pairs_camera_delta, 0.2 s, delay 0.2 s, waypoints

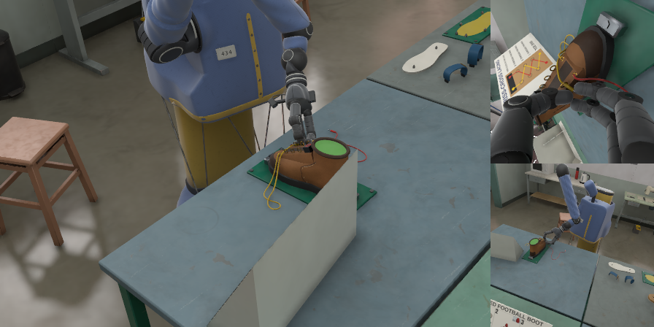R 157 -52 1781, 6 94 -34, 34 30 89, 0, tips 0 -10 159, 15 12 161, -15 8 160. Base. Camera 1911, -9 -80 -59

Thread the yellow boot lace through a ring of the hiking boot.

position x=+3 y=+0 z=+1 rotation rx=-0.6 ry=+0.0 rz=-0.2 thumb thumb_x=+0 thumb_y=+4 thumb_z=-3 index index_x=+0 index_y=-6 index_z=-3 middle middle_x=+0 middle_y=-4 middle_z=-3
